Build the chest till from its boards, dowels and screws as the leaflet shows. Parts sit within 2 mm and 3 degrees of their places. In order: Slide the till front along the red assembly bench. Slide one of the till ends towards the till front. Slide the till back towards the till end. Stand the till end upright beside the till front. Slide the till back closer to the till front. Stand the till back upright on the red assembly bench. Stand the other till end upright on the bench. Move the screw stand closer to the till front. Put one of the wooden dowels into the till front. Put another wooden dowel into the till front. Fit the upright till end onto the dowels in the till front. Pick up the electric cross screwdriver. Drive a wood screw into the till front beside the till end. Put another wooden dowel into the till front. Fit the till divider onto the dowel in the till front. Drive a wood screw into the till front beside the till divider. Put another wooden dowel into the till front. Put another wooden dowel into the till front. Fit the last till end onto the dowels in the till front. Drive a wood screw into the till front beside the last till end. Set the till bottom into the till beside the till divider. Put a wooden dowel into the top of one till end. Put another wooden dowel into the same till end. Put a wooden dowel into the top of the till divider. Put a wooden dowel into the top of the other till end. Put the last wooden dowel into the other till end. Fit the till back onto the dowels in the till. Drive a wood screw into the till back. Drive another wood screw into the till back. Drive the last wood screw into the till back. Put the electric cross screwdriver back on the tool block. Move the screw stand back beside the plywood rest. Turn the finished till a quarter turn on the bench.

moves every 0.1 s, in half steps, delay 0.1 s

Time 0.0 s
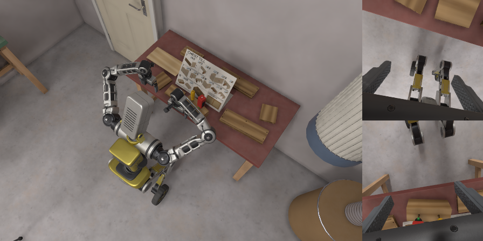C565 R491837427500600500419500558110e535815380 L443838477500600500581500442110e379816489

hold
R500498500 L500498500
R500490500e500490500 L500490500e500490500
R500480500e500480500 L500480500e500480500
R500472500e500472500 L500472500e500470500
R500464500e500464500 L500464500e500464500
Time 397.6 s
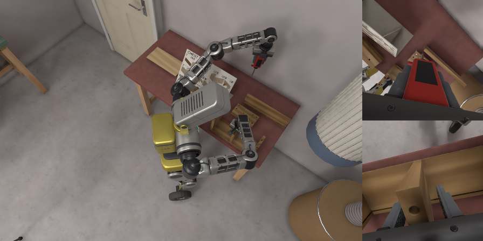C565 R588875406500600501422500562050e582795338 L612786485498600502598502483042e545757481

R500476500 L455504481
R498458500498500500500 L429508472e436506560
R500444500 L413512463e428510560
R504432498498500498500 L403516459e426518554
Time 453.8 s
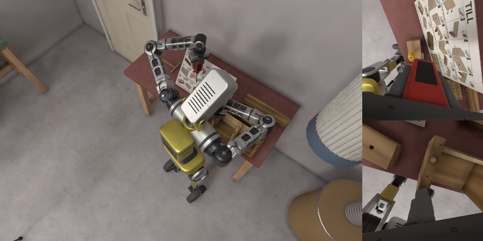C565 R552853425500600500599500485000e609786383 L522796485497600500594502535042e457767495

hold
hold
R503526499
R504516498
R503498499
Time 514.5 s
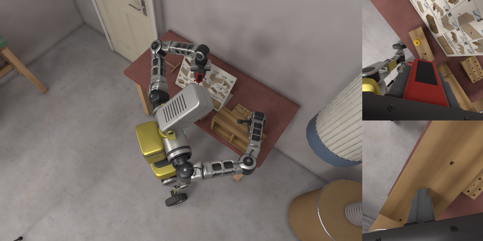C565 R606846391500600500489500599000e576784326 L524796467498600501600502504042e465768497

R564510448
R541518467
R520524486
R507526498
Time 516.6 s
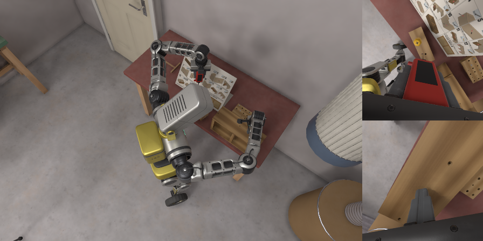C565 R599846398500600500489500599000e576783330 L524796467497600501600502504042e465768497

R414502572
R414502574
R414502574e477496567
R416502574
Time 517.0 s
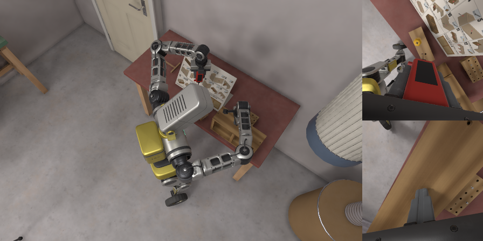C565 R578846416500600500489500599000e572784347 L524796467498600501600502504042e465768497

R422504567
R432508557
R456516537
R480526516
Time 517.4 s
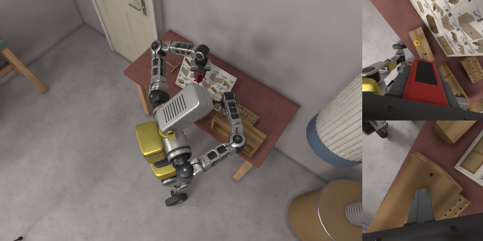C565 R561847430500600499489501599000e565785359 L524796467498600501600502504042e465768497

R493528504
R498526501
R498536500
R498544500
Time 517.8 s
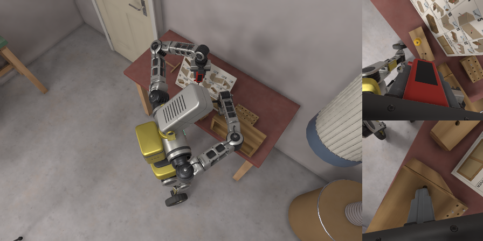C565 R560850431500600500489500599000e565787360 L524796466498600501600502504042e465767497

R498546500
R498548500
R498548500
hold
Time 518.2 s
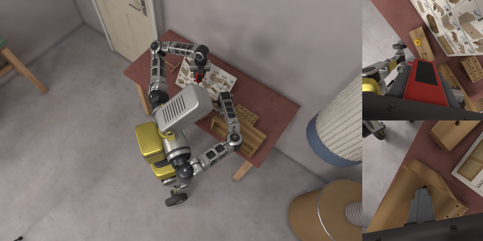C565 R560851431500600500489500599000e565787360 L524796466498600501600502504042e465768497

hold
R498538500
R498526500
R498504500e502492499
R499476498
R503442486
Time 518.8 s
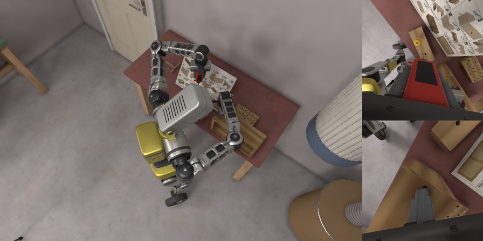C565 R560850431500600499489501599000e565786360 L524796467497600501600502504042e465768497

R512422468
R522436435
R533454407e539470409
R542462389e536470387
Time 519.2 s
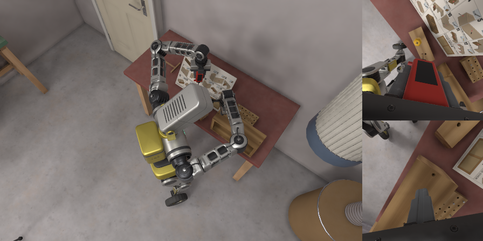C565 R563836420500600500489500599000e571778346 L524796467498600501600502504042e465767497

R544464379
R544470379
R540472386
R530480411
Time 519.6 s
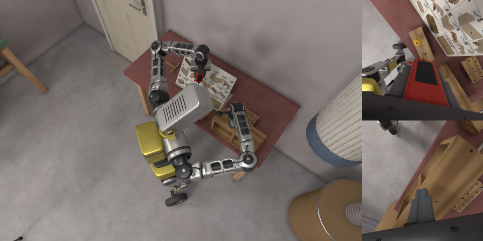C565 R572829398500600501489499599000e575775326 L524796467498600501600502504042e465768497

R519488439
R510494469
hold
hold
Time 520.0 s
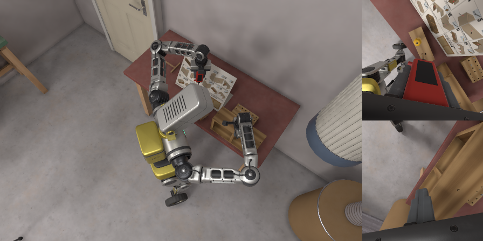C565 R577826383500600500489500599000e575774311 L524796467498600501600502504042e465768497

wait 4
R500502500
hold
hold
hold
B502500495
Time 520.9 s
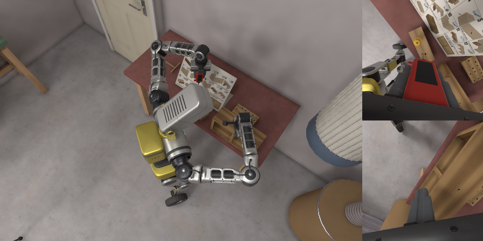C565 R577826384500600500489500599000e575774312 L524796467498600501600502504042e465768497

B506500482
R502502499 B512500464
R505502497 L505498497 B517499449
B519499442
